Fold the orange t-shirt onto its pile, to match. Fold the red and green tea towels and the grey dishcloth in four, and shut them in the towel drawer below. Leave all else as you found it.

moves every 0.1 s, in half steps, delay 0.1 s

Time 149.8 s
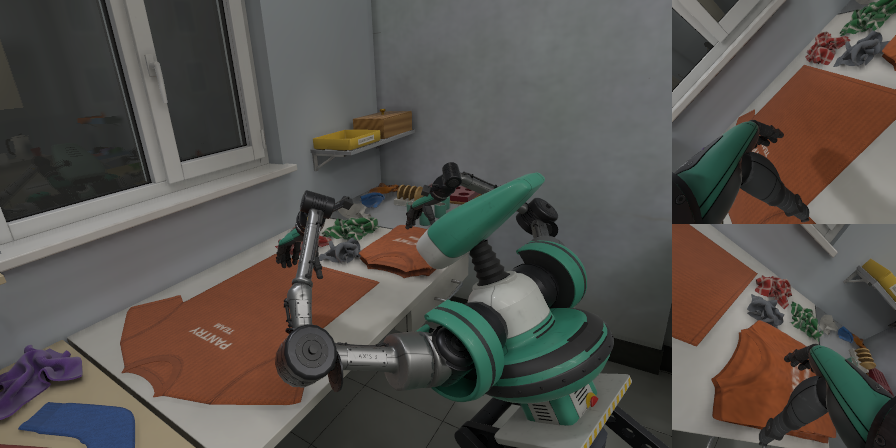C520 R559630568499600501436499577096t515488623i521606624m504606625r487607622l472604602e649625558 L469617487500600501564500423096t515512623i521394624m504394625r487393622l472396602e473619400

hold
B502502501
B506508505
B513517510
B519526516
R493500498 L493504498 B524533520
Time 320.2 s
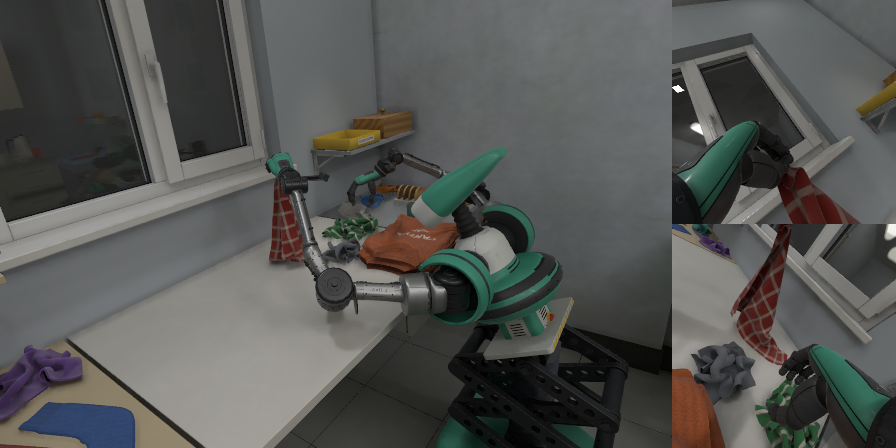C520 R512622629480598501402479506043t515518624i521576625m504576625r488576622l472578610e620620636 L448574587470547583516588456000t514450620i522447625m504447624r487450622l472448609e485631478

hold
hold
hold
hold
hold
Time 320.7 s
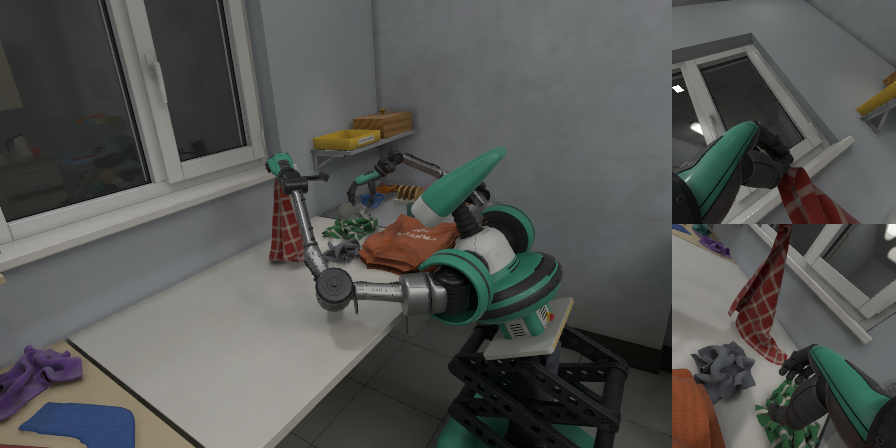C520 R512622629480598501402479506043t515518624i521576625m504576625r488576622l472578610e620620636 L448574587470547583516588456000t514450620i522447625m504447624r487450622l472448609e485631478

hold
hold
hold
hold
hold
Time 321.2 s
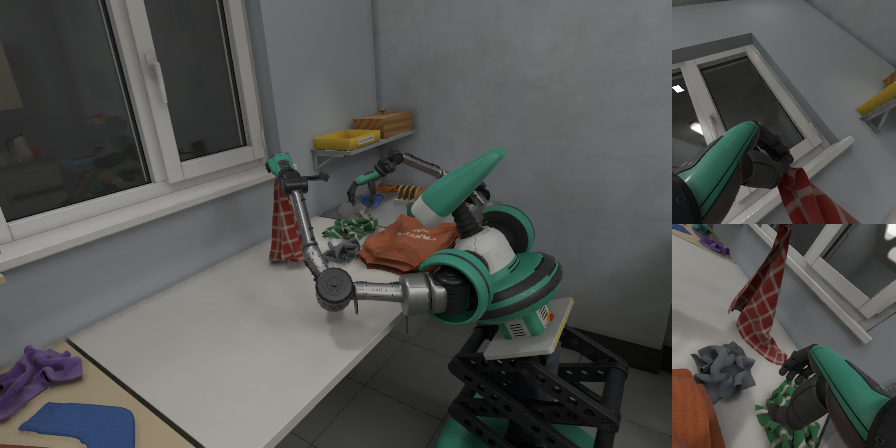C520 R512622629480598501402479506043t515518624i521576625m504576625r488576622l472578610e620620636 L448574587470547583516588456000t514450620i522447625m504447624r487450622l472448609e485631478

hold
hold
hold
hold
hold
hold
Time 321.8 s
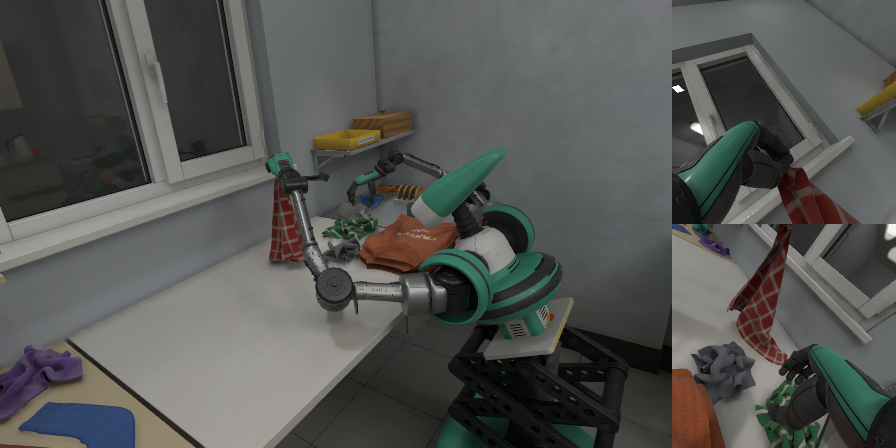C520 R512622629479598501402479506043t515518624i521576625m504576625r488576622l472578610e620620636 L448574587470547583516588456000t514450620i522447625m504447624r487450622l472448609e485631478

hold
hold
hold
hold
hold
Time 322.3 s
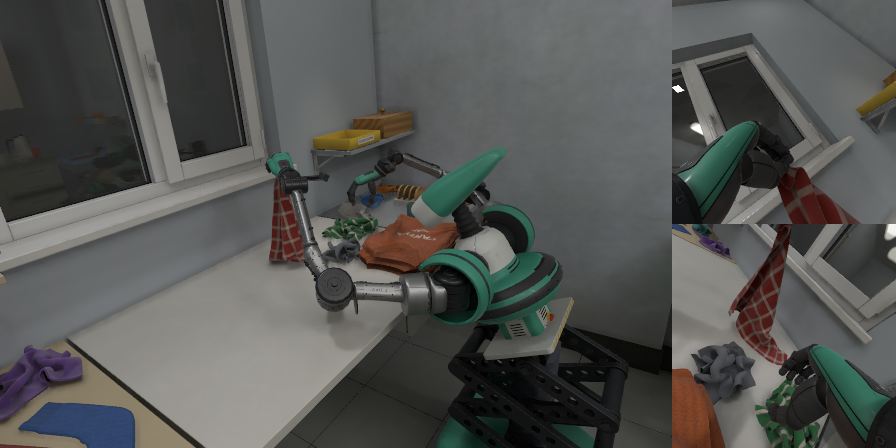C520 R512622629480598501402479506043t515518624i521576625m504576625r488576622l472578610e620620636 L448574587470547583516588456000t514450620i522447625m504447624r487450622l472448609e485631478

hold
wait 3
B500505500
B500514500
B499524500
B499533500
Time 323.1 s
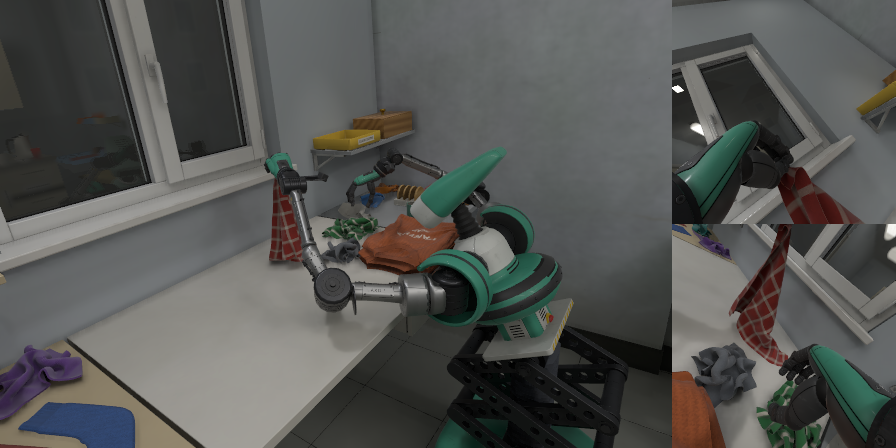C520 R509622626479598501402479506043t515518624i521576625m504576625r488576622l472578610e617620632 L445574584470547583516588456000t514450620i522447625m504447624r487450622l472448609e482630474

R498498494 B499542500
B499549500
B498556500
B498562500
B498567499
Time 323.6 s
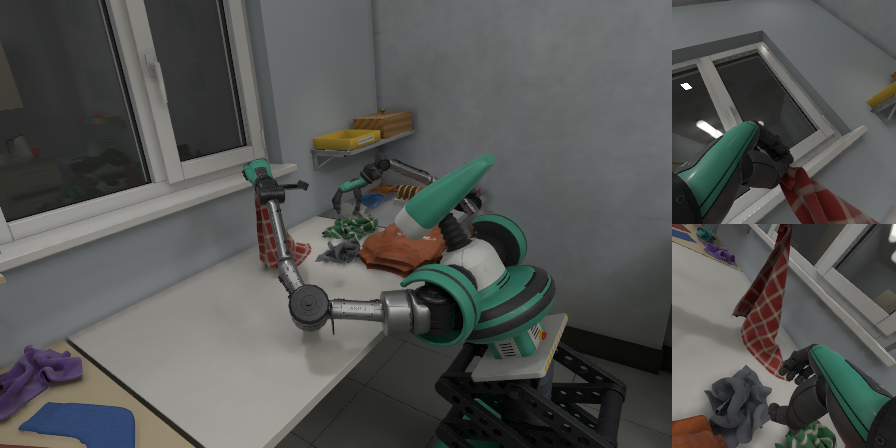C520 R494622604479598501402479506043t515518624i521576625m504576625r488576622l472578610e601620611 L429574562470547583516588456000t514450620i522447625m504447624r487450622l472448609e467631453

B498571500
B498573500
B498574500
B498573500
B498571499
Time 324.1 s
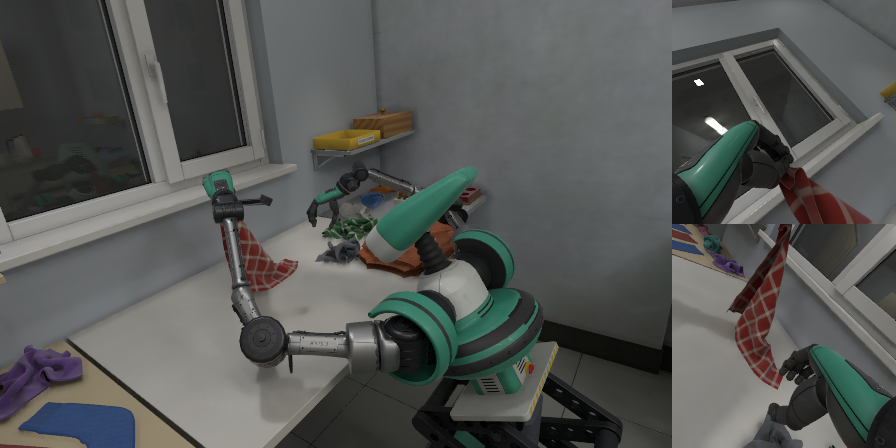C520 R471622574480598501402480506043t515518624i521576625m504576625r488576622l472578610e579620581 L407574532470547583516588456000t514450620i522447625m504447624r487450622l472448609e444631423

B498567500
B498563500
B498558500
B498551500
B499543500
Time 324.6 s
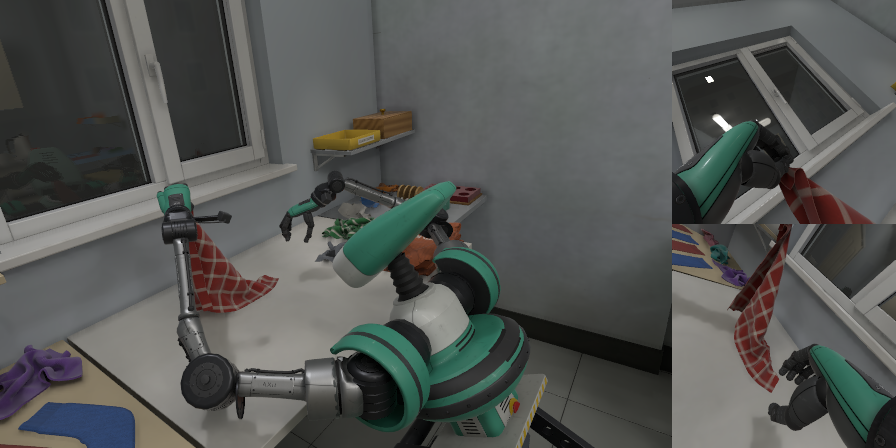C520 R453622548480598501402480506043t515518624i521576625m504576625r488576622l472578610e561620555 L388574507471547583516588456000t514450620i522447625m504447624r487450622l472448609e426631398

B499534500
B499526500
B499516500
hold
hold
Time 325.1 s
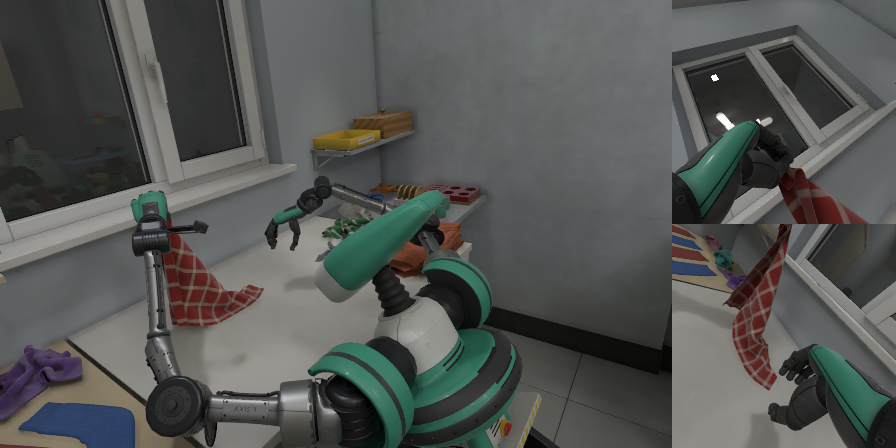C520 R446621539480598501402480506043t515518624i521576625m504576625r488576622l472578610e554620546 L381574497471547583516588456000t514450620i522447625m504447624r487450622l472448609e419631388

hold
hold
hold
hold
hold
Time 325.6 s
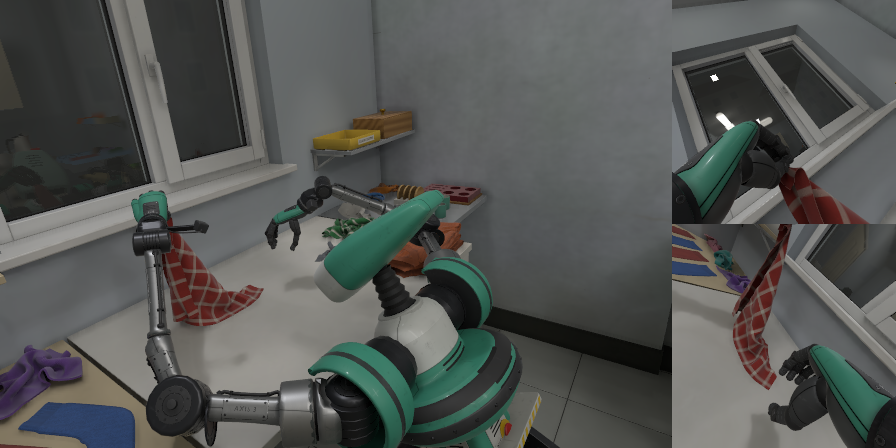C520 R446622539480598501402479506043t515518624i521576625m504576625r488576622l472578610e554620546 L381574498470547583516588456000t514450620i522447625m504447624r487450622l472448609e419631388

hold
hold
hold
hold
hold
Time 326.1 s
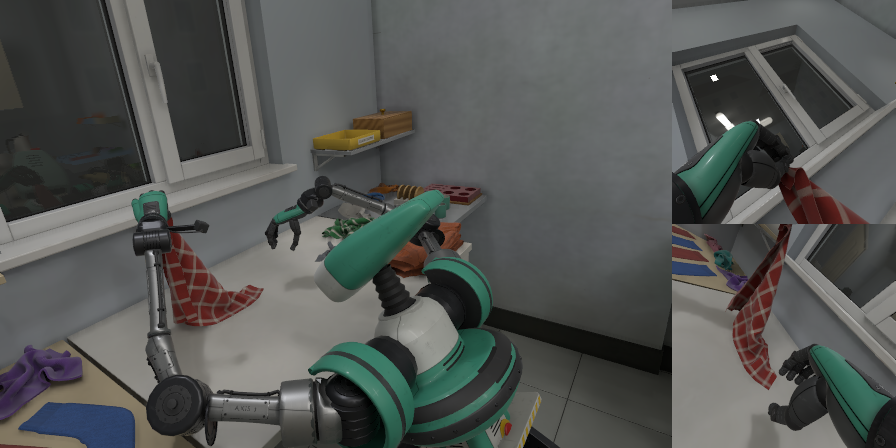C520 R446622540480598501402479506043t515518624i521576625m504576625r488576622l472578610e554620546 L382574498470547583516588456000t514450620i522447625m504447624r487450622l472448609e419631388

hold
hold
hold
hold
hold
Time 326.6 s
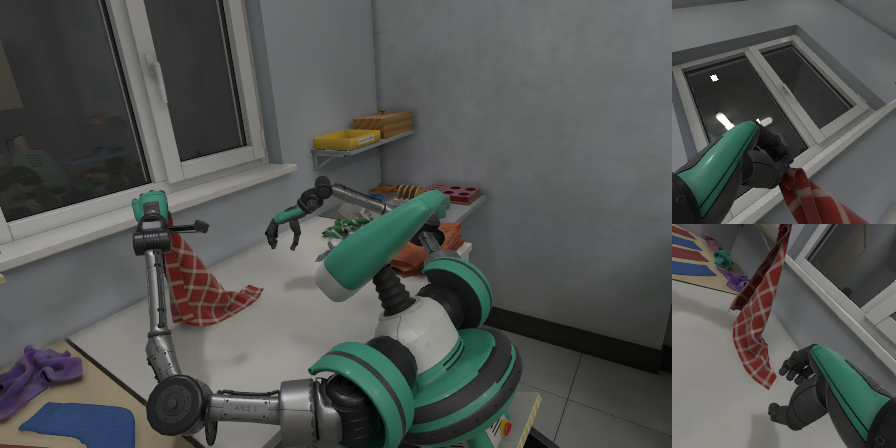C520 R446622540480598501402479506043t515518624i521576625m504576625r488576622l472578610e554620546 L382574498470547583516588456000t514450620i522447625m504447624r487450622l472448609e419631388

hold
hold
hold
hold
hold
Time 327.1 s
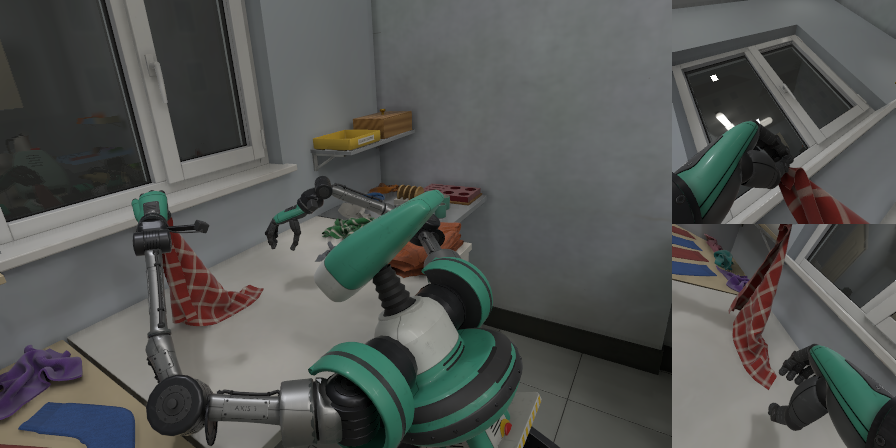C520 R446622540480598501402479506043t515518624i521576625m504576625r488576622l472578610e554620546 L382574498470547583516588456000t514450620i522447625m504447624r487450622l472448609e419631388

hold
hold
hold
hold
hold
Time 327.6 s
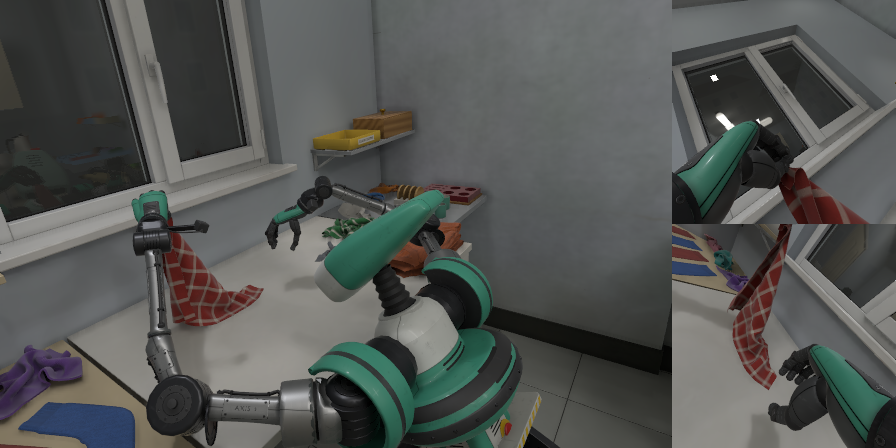C520 R446622540480598501402479506043t515518624i521576625m504576625r488576622l472578610e554620546 L382574498470547583516588456000t514450620i522447625m504447624r487450622l472448609e419631388

hold
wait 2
R497498493496504500500
R491498487491508499500
R485500478487512501500
R478500472483514500500
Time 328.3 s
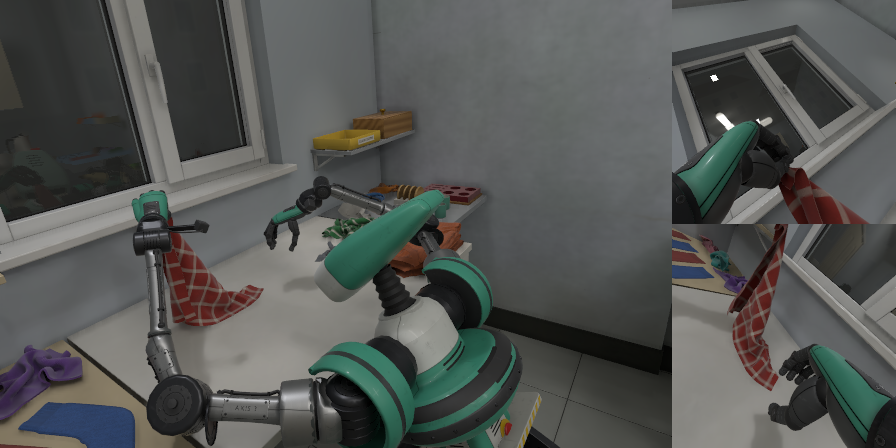C520 R444622537480598497403480512043t515518624i521576625m504576625r488576622l472578610e552620546 L382574498470547583516588456000t514450620i522447625m504447624r487450622l472448609e419631388

R473500463477518502500
R470500460474522504500t500501500i500499500m500499500r500499500l500499500
R467502459474524504500
R465502460475522503500
R463502461476522505500e478490493
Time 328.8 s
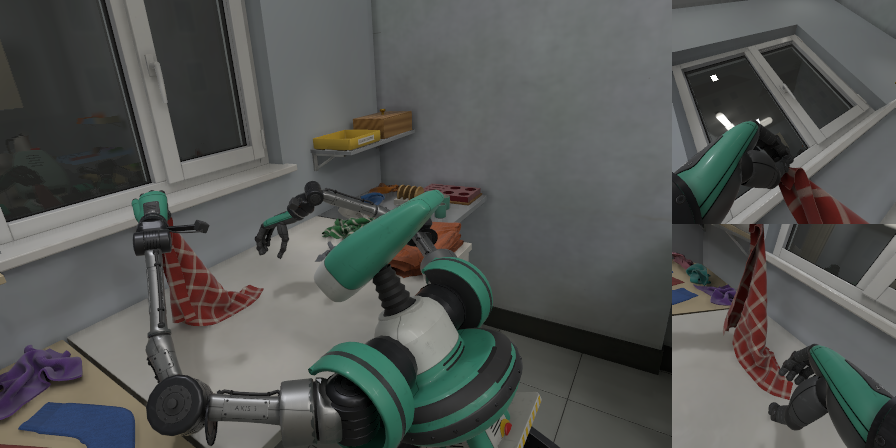C520 R436622526475595479407483534042t515518624i521575625m504575625r488575622l472578610e546619545 L382574498470547583516588456000t514450620i522447625m504447624r487450622l472448609e419631388

R463502461477522507500i500499500
R463502461479522508500
R462502461479522508500r500499500l500499500
R460504462480522510500t500501500m500499500
R458506463483522511500i500499500r500499500
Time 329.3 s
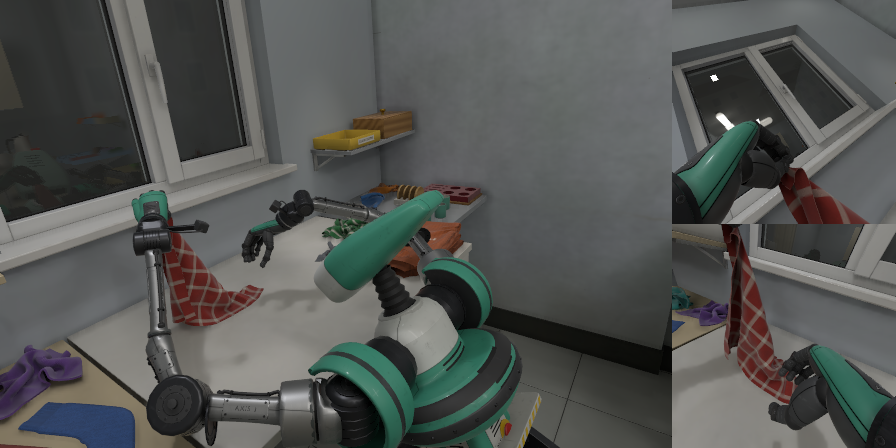C520 R426623516464587468417486554041t515519624i521574625m504575625r488575622l472577610e540618543 L382574498470547583516588456000t514450620i522447625m504447624r487450622l472448609e419631388

R456510463483524511500t500504500i500497500
R457514465483524511500t500502500i500499500m500499500r500499500l500499500e467496487
R455516466482524514500t500503500i500498500m500498500e470500488
R455518466482524515500t500499500i499500500m500499500r500499500l500499500e465502486
R453524467484524515500t500499500i500501500m500499500e462506485
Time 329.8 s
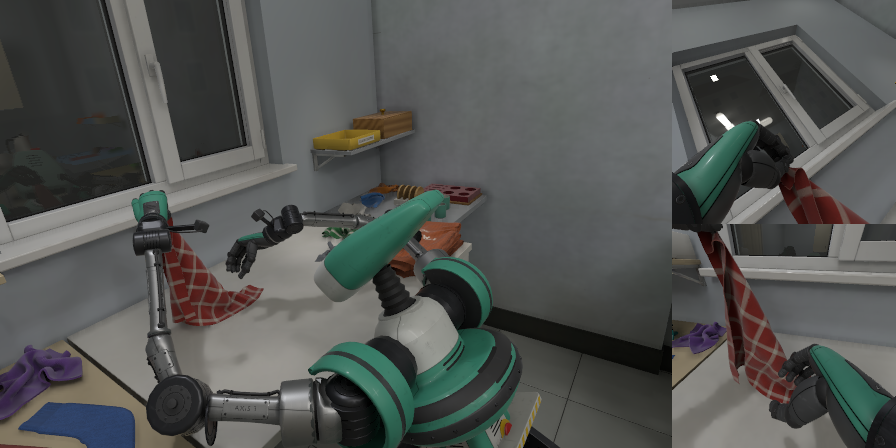C520 R413626507448577463432488572036t515522624i521572625m504573625r488574622l472576610e531618540 L382574498470547583516588456000t514450620i522447625m504447624r487450622l472448609e419631388

R451524467485526517500t499500500i500499500r500499500l500499500
R451528467485526517500t500501500i501500500m500499500
R451530467486526518500t500501500r500499500l500499500
R452528471488526518500
R458526475489522515500
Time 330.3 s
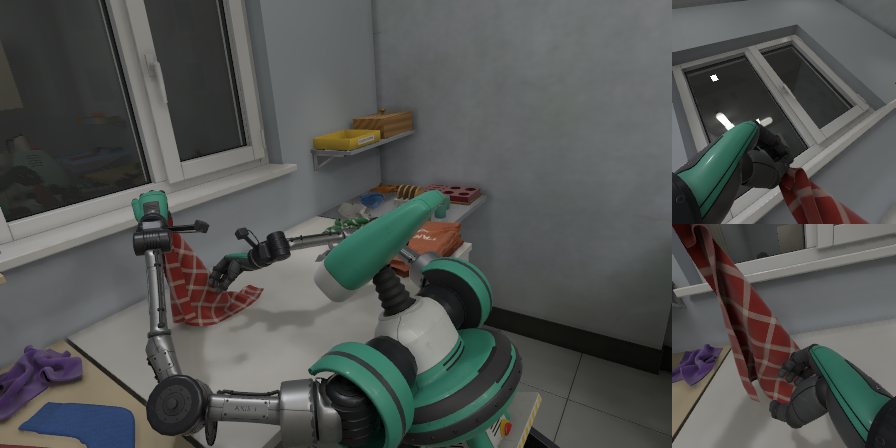C520 R400633499430564468451490587035t515522624i522572625m504572625r488572622l472575610e519622534 L381574498470547583516588456000t514450620i522447625m504447624r487450622l472448609e419631388

R467518481492516512500e465510477
R478512487495512510500e476506483
R491504493e488502492
R499502496499502503500
R500498500
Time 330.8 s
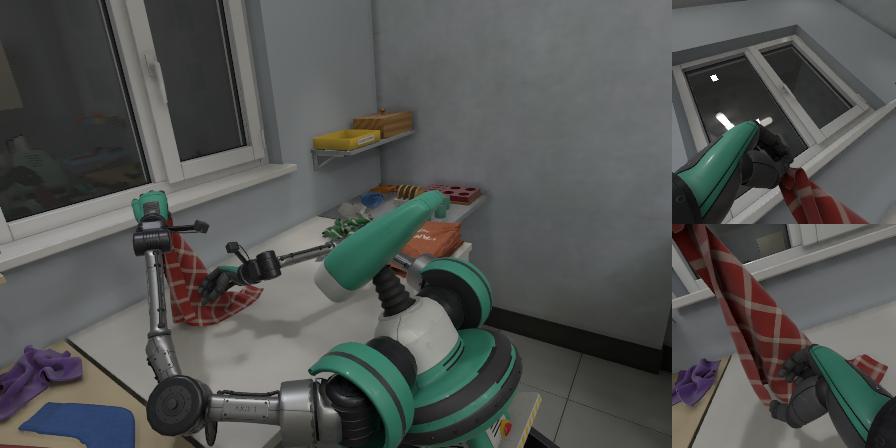C520 R394636496423557472460491591035t515522624i522572625m504572625r488572622l472575610e514623530 L381575498470547583516588456000t514450620i522447625m504447624r487450622l472448609e419631388

hold
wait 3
R497502499i499499500l501499500
R494504496r500499500
R489510494t500505500i500497500m500499500
R484512493t500502500i500499500r500499500l500499500
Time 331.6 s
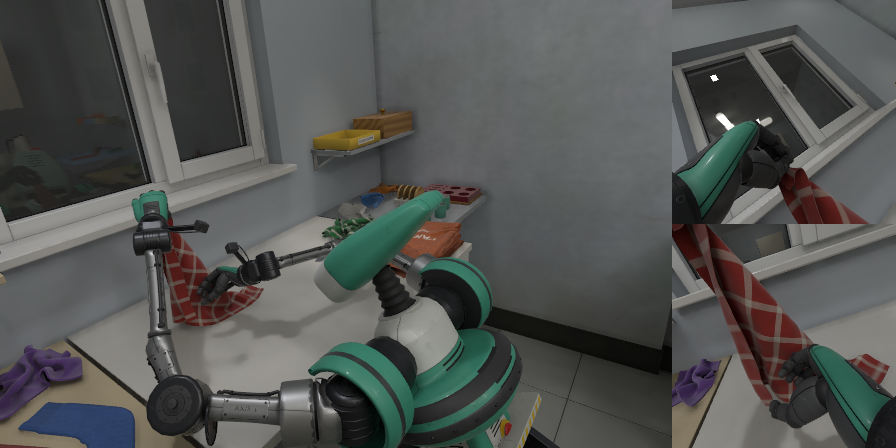C520 R393636495423557472460491591035t515522624i521571625m504572625r488572622l473574610e513624530 L382574498470547583516588456000t514450620i522447625m504447624r487450622l472448609e419631388

R481516490t500503500i500498500m500499500
R479516489t500499500i500499500r500499500l500499500
R478518487i500501500m500499500
R478516487500502500500i500501500l500499500
R479516489m500499500
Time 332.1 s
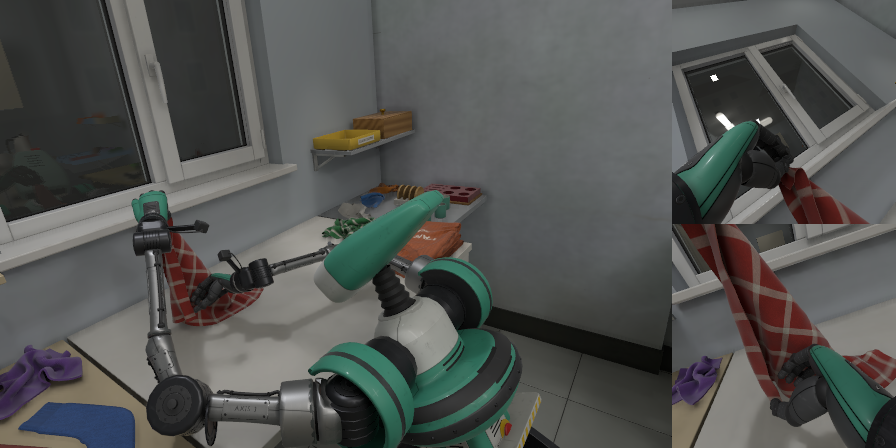C520 R388641493423557472460491591031t515524624i521570625m504570625r488571622l473573610e508627526 L381574498470547583516588456000t514450620i522447625m504447624r487450622l472448609e419631388

R482514492i500499500e485500484
R486510492
R492504495
hold
hold
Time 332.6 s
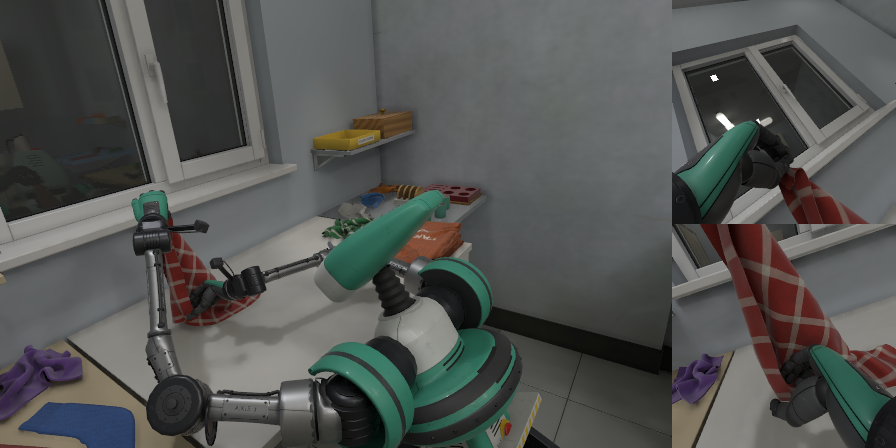C520 R384644491423557472460491591031t515524624i521569625m504570625r488570622l473572610e506627523 L382574498470547583516588456000t514450620i522447625m504447624r487450622l472448609e419631388

hold
Rt500501500i500499500r500495500l500495500
Rt501507498i500496499m500498499r500493500l500494500
Rt500502500i500498500m500498500r500498500l500499500
Rt500504500i500498500m500499500r500497500l500497500
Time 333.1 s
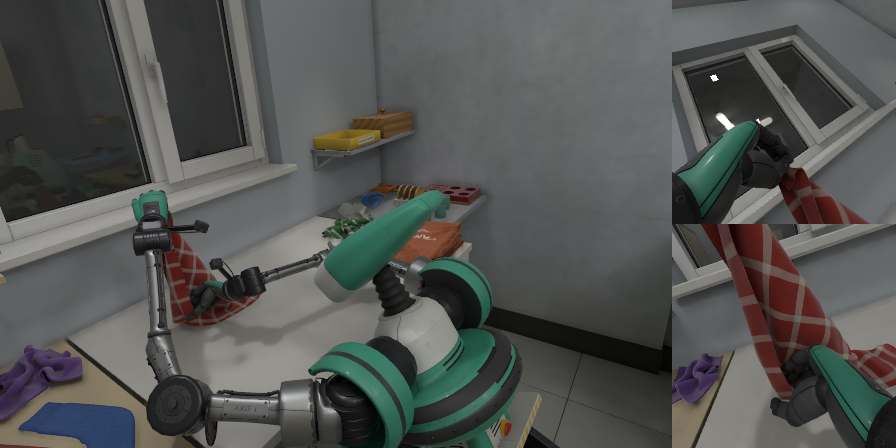C520 R384644491423557472461491591025t515528623i521566625m504568625r488565622l472568610e506627523 L381574498470547583516588456000t514450620i522447625m504447624r487450622l472448609e419631388

Rt501511498i500494499m500497500
Rt500499500i500499500m500499500r499500500l500499500
Rt500506498i500496499m500497499r500497500l500497500
Rt499496502i500501501m500499501r500499500l500500499
Rt500502500i500499500m500499500r500497500l500497500
Rt501510497i500495498m500497499r500501500l500501500
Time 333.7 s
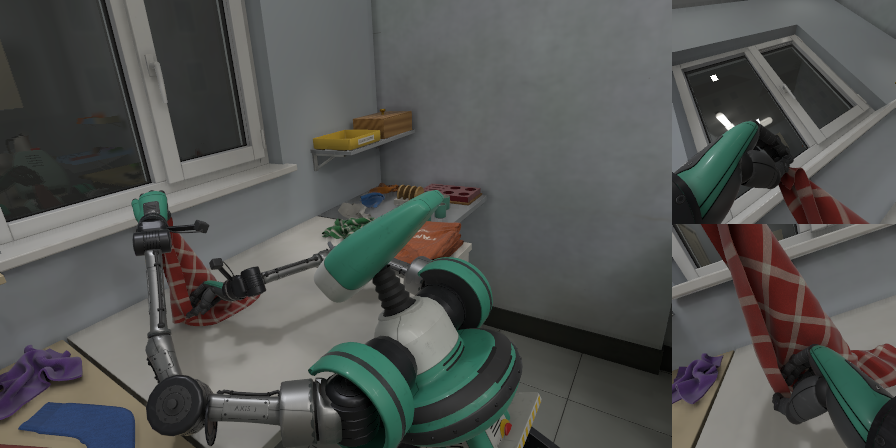C520 R384644491423557472461491591018t515531624i521563625m504566625r487563622l472565609e506627523 L381574498470547583516588456000t514450620i522447625m504447624r487450622l472448609e419631388

Rt500501500i500499500m500499500
Rt500506499i500497500m500498500
Rt499494503i500503502m500500501r500498500l500498500
Rt500497501i500501500l500497500
Rt501506498i500496499m500497499
Rt500499500i500498500m500498500
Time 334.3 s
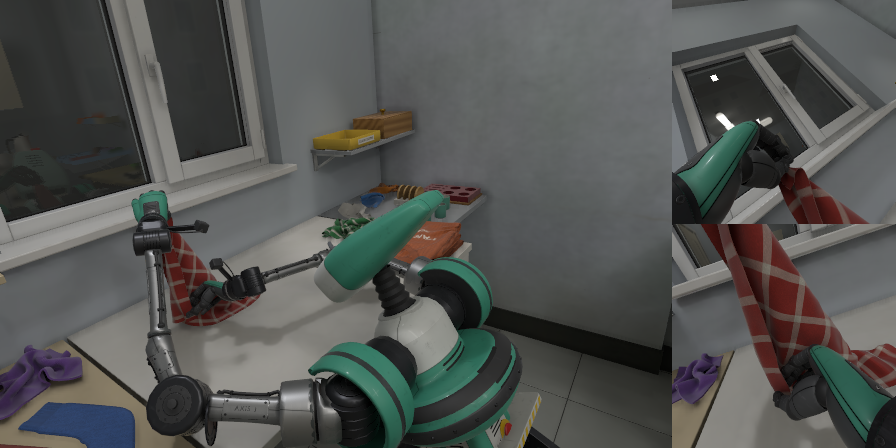C520 R384644491423557472461491591014t515534624i521562625m504564625r487562622l472563609e506627523 L382574498470547583516588456000t514450620i522447625m504447624r487450622l472448609e419631388

Rt500501501i500497501m500495500r500496500l500497500
hold
Rt500499500i500499500m500499500r500495500l500495500
Rt501509497i500494498m500498499r500495500l500494500
Rt500504500i500494500m500495500r500495500
